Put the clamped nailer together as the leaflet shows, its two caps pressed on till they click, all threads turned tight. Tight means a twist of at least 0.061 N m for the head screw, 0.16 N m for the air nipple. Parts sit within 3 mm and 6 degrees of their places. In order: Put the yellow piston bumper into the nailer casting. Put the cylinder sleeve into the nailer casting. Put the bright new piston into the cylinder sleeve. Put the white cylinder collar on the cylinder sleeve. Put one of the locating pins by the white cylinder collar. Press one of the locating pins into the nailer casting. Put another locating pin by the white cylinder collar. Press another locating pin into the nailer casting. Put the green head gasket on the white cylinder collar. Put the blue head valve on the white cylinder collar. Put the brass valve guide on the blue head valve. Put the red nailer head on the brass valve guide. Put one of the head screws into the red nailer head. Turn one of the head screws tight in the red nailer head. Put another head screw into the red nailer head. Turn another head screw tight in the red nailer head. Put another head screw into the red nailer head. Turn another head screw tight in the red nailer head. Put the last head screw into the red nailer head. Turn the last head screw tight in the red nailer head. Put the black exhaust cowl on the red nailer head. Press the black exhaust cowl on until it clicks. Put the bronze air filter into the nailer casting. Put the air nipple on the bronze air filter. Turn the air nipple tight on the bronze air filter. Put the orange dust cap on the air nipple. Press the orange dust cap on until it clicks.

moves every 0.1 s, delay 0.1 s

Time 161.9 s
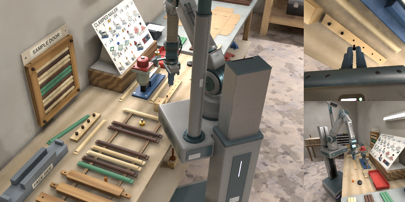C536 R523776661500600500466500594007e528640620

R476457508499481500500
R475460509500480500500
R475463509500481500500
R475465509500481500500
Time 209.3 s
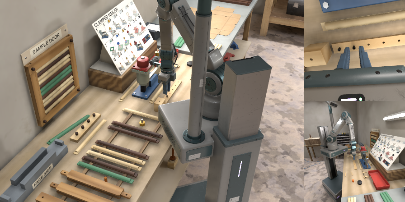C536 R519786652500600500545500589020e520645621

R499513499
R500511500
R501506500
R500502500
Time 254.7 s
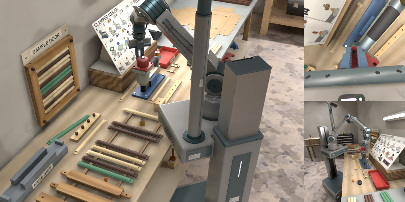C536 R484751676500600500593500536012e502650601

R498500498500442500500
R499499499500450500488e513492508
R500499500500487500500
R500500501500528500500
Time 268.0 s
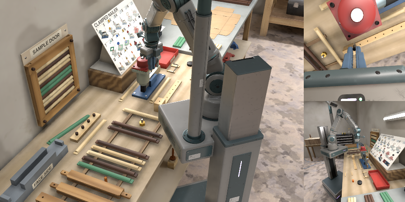C536 R499747650500600500567500574006e523631587

R488497507500489500500
R496508503
R500509500
hold
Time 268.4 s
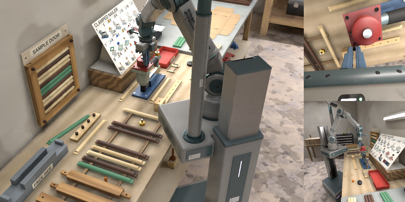C536 R493744652501600500554500584006e522632589

hold
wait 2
R500501500
R501502501
R501502501
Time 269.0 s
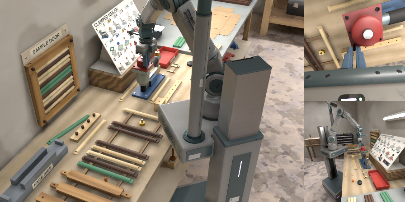C536 R493745652500600500555500584006e521633589

R500502500
R500502500
R500503500
hold
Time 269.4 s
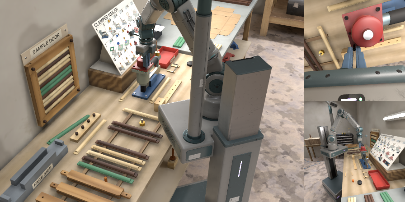C536 R493746653500600500554500584006e521633590

R500502500
hold
hold
hold
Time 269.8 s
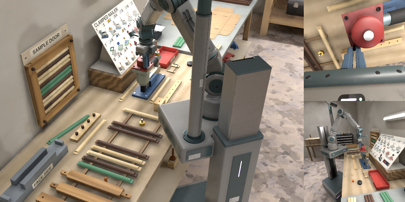C536 R493747652500600500554500584006e520633590

R500505500
R500509500
R500508500
hold
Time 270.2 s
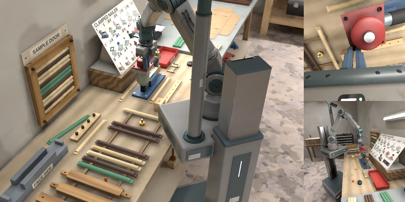C536 R493750652500600500555500584006e519634591

R501500500
hold
R501500500500503500500
R500500499500520500500e492504493
R500500499500539500500
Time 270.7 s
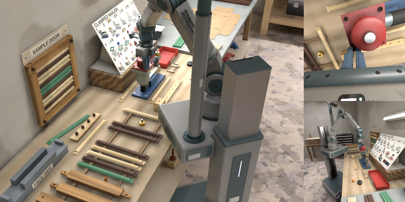C536 R493750652500600500556500583006e519634591

R499500498500549500500
R499500499500550500500e483509486
R499500499500550500500
R499500499500550500500
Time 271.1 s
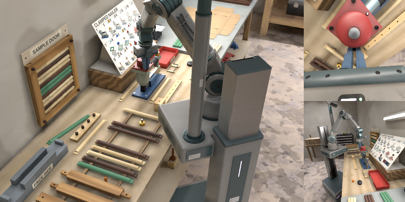C536 R493750652500600500594500534006e513637586

R498500499500551500500e481514486
R499500500500544500510
R500500499500507500506
R501500499500467500500
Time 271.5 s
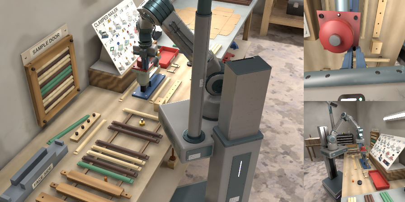C536 R492750652500600500594500466008e506642581

R503500501500446500500e518487514
R502500501500443500500
R502500500500443500500
R502500501500442500500e518490515
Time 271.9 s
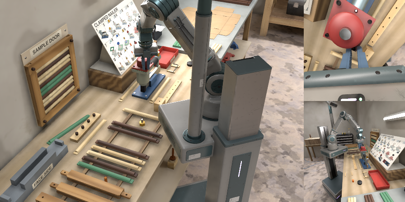C536 R492750652500600500597500526012e512638585

R502500502500442500500
R501500502500450500488
R500500500500489500500
R500500499500531500500e489505490
